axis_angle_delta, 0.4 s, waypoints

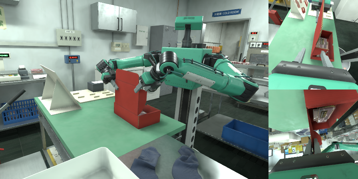R 614 -154 181, 12 84 -53, -99 14 0, 8. L 666 71 226, -13 -71 -69, -98 18 0, 55. Base. Camera 1260 538 427, -73 -63 -26, -66 75 4

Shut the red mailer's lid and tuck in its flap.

right position: 0.0 -0.1 0.0; rotation: -0.08 0.60 0.80 0.2; gripper: 0.5
left position: 3.8 -7.5 6.2; rotation: 0.98 -0.17 -0.01 33.4
base: 0.0 0.0 0.0
